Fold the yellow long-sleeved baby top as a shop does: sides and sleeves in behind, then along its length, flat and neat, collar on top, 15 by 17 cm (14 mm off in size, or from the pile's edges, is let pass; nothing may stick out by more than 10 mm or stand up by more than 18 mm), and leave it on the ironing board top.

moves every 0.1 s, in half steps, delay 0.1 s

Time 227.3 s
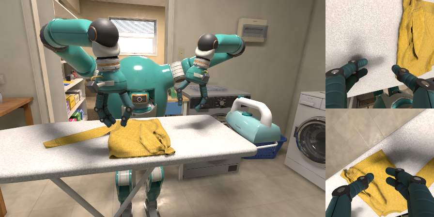C516 R462546374508600504404507528024t500479645i512520646m488520646e400487420 L524547424477597496404476485050t500534645i512467647m488467647e584488485

R415498507497466499500e426496520
R419500506497466499500e431502520
R422504504497466499500e434508519
R427506505497466497500e439510519
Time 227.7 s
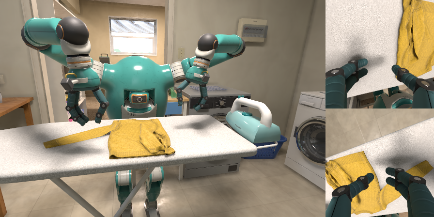C516 R443546376509600504400509503024t500479645i512520646m488520646e383487424 L524547424477597496404476485050t500534645i512467647m488467647e584488485

R431508505497466497500
R433512504497466499500
R437512503496464500500
R441514503496464500500
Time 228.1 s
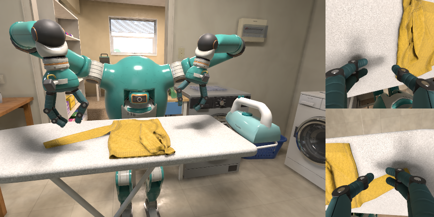C516 R427547377509599503403510477024t500479645i512520646m488520646e370489429 L524547424477597496404476485050t500534645i512467647m488467647e584488485

R444514505495466498500
R450514504497466497500
R454514503497466499500
R460514502496466500500
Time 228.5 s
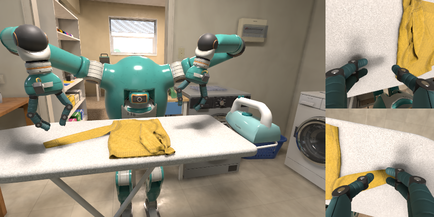C516 R415551378510599502413510453024t500479645i512520646m488520646e361493433 L524547424477597496404476485050t500534645i512467647m488467647e584488485

R465512503495468498500
R479508502497480499500
hold
R500500500
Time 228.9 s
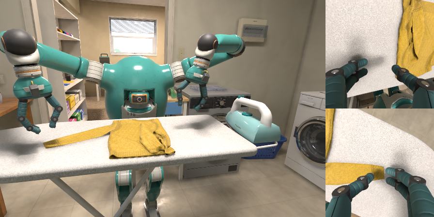C516 R408553378511599501424509435024t500479645i512520646m488520646e356495436 L524547424477597496404476485050t500534645i512467647m488467647e584488485

R500500500500500500500
hold
L494500500t500496500i500504500m500504500
R496508501501500502500e501494502 L473500496t500488500i500512500m500512500
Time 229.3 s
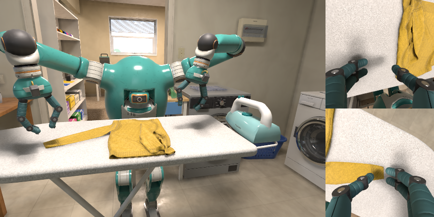C516 R408553378510599502425509434024t500479645i512520646m488520646e356495436 L524547424477597496404476485050t500534645i512467647m488467647e584488485

R493516505 L448502488t500488500i500512500m500512500
R491520505501498502500 L428504485501500497500t500488500i500512500m500512500
R490524506503498503500 L419506484t500498500i500501500m500501500e449482447
R491524505503498503500 L414506482t500492497i500506498m500506498e443480447
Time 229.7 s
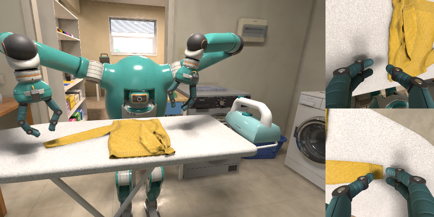C516 R406556379509600502426508434024t500479645i512520646m488520646e356495436 L512547422478597497404478485024t500520646i512480647m488480647e579486478

R492526507501500504500 L414510482499500498500t500497500i500504500m500504500
R492524507501500504500 L416512483t500497500
R492524507 L420516486t500498502i500503501m500503501
R493520505501498502500 L426518486500500500500t500495499i500504499m500504499
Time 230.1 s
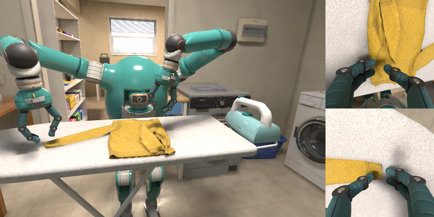C516 R405562381506600504426507434024t500479645i512520646m488520646e355497436 L494549418479598497403479485016t500517645i512483647m488483647e566483466

R494518502 L436518488t500485494i500512496m500512496
R498516501 L445520491t500501500i500501500m500501500e452498471
R500512500 L454522492500500500500t500505502
R501510502 L461524494
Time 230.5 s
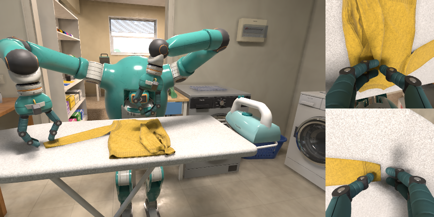C516 R404565381505600504426507433024t500479645i512520646m488520646e354498436 L482553415479598497403479485000t500508642i512490645m488490645e555483458

R500508500 L470528494
R500506500 L478526498
R500504500 L485524499
L496522500
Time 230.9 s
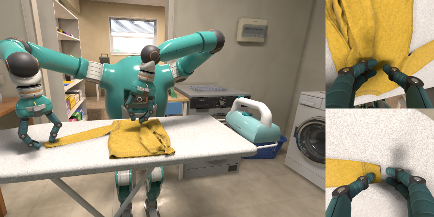C516 R404567381505600504426507433024t500479645i512520646m488520646e354498436 L474559414480598497403479485012t500515645i512486646m488486646e549485454

L504520500
L509520501
L509518501
L510512503
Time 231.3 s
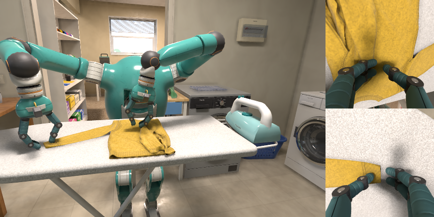C516 R404567381505600504426507433024t500479645i512520646m488520646e354498436 L475564414480598497403479485012t500515645i512486646m488486646e549487453

L512506504
L513502506
L513500506
L512500504
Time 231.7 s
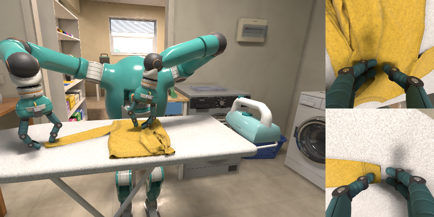C516 R404567381505600504426507433024t500479645i512520646m488520646e354498436 L477565415480598497403479485012t500515645i512486646m488486646e551488453

L513500506
L513502506
L512502504
L508500503
